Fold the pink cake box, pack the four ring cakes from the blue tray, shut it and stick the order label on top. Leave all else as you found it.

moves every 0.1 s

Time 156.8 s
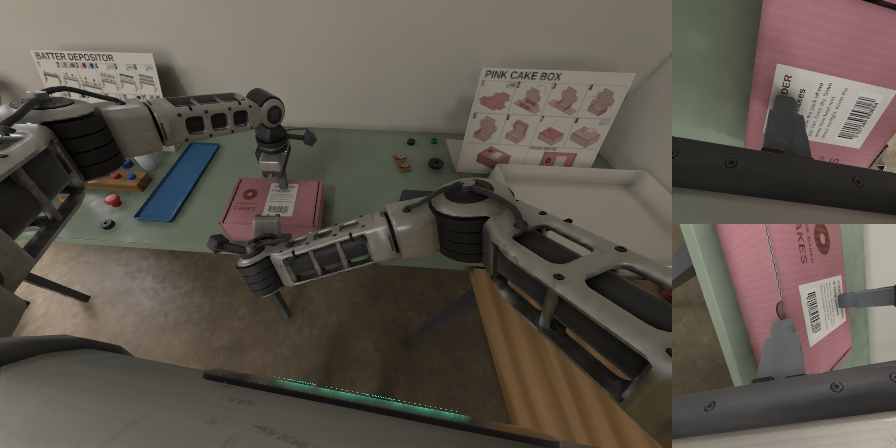C554 R463615331480560577503421562000e542556295 L465614367500600501494501400000e420541313 E509554

R500524500e500524489
R501515508e501514493 L499503498e499497500
R501506508 L499503490
L498504479
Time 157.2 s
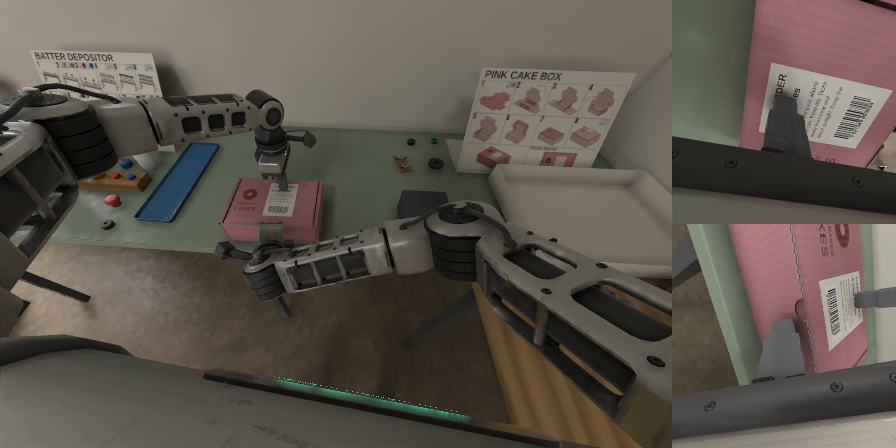C554 R463620332480560577503421562000e542563291 L465614364500600501494501400000e419540313 E509554

L498504471
L498504469
L498504469
L497504470
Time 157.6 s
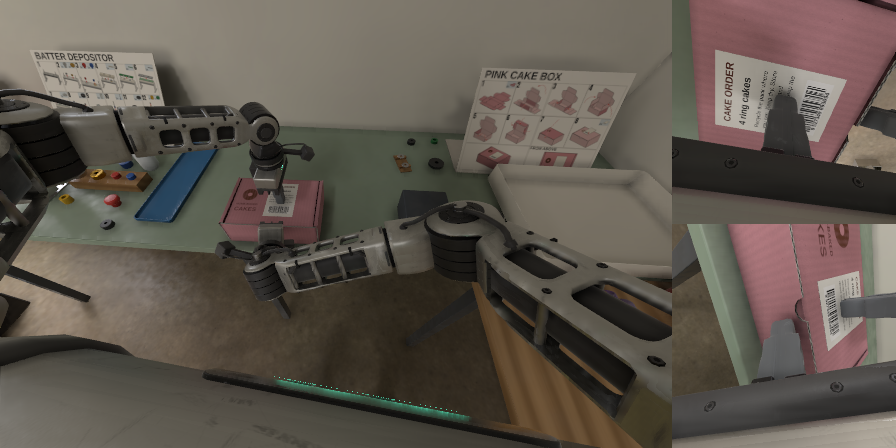C554 R463620332480560577503422562000e542563291 L465615353500600502495502400000e411540309 E509554

L497504471
L498503474
L499503483
hold
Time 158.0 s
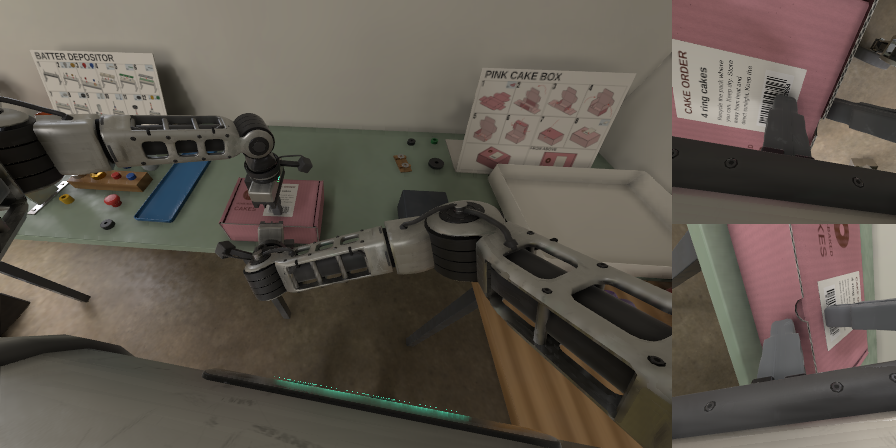C554 R463620332480560577503422562000e542563291 L464615345500600502495502400000e406540306 E509554

hold
hold
R505490492500500500510 L496484500499500500510e497490500
R513480484500500500530 L491467503499500500526e491482497
R522474483 L479460506
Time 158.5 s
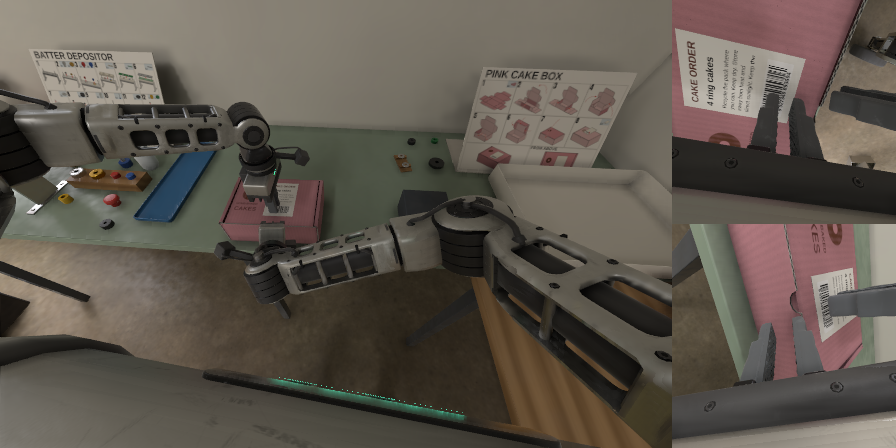C554 R465616329480560577503422562029e545561293 L462608345500600501495501400025e404536305 E509554

R529473489500500500520 L466466505499500500525
R532472493 L458470505
R530474493 L459473506
R519484495 L474484503
